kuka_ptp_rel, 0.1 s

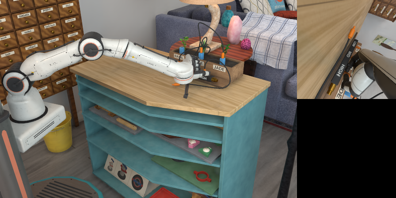R joints 62 63 54 -74 -73 5, 663 -662 52, 79 -54 -29, 55 83 -7, 0, tips 24 50 154, 26 79 157, 9 64 89, -14 61 79, -31 59 72. Torso joints 466. Camera -820 -1060 738, 78 39 -48, 42 -91 -5

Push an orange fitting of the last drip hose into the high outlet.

GRIP(2.7)
